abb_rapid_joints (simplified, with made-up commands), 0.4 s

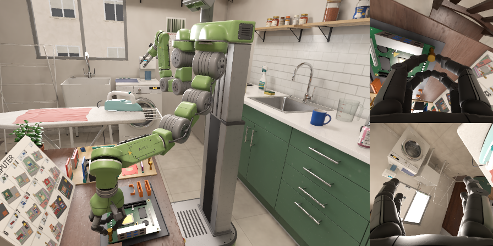R joints 72 0 73 97 106 164 -14, 221 -630 1255, 24 -75 -62, 74 56 -39, 126, tips 18 -74 147, 18 74 147, -18 74 147, -18 -74 147. L joints 39 29 23 44 52 -122 -155, 518 503 825, 6 -16 -98, 94 35 0, 12, tips 19 14 147, 18 -14 147, -18 -6 144, -18 6 144. Torso joints 714. Base. Camera 461 1096 1381, -28 -90 -34, -96 28 4
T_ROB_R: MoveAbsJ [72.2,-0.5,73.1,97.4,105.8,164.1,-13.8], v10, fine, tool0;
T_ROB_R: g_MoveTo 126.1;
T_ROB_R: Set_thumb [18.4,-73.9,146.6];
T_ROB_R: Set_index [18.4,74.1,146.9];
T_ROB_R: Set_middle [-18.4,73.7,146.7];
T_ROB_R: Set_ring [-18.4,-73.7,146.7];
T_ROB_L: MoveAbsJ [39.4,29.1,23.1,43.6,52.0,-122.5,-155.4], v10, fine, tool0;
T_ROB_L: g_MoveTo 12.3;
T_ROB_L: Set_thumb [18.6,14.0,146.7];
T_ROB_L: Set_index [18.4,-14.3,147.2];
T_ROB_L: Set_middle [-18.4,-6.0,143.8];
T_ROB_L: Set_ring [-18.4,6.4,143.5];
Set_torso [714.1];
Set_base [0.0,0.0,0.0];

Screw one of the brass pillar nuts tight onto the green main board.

T_ROB_R: MoveAbsJ [72.3,-0.4,73.0,97.4,105.9,164.1,-13.8], v10, fine, tool0;
T_ROB_R: Set_thumb [18.4,-73.8,146.7];
T_ROB_R: Set_index [18.4,74.0,147.0];
T_ROB_R: Set_middle [-18.4,73.6,146.7];
T_ROB_R: Set_ring [-18.4,-73.6,146.7];
T_ROB_L: MoveAbsJ [39.1,32.1,20.3,42.2,52.9,-125.6,-171.2], v30, fine, tool0;
T_ROB_L: g_MoveTo 0.0;
T_ROB_L: Set_thumb [18.2,3.4,142.6];
T_ROB_L: Set_index [18.4,-1.0,141.4];
T_ROB_L: Set_middle [-18.4,-1.3,141.3];
T_ROB_L: Set_ring [-18.4,1.1,141.3];
Set_base [0.1,0.1,0.0];
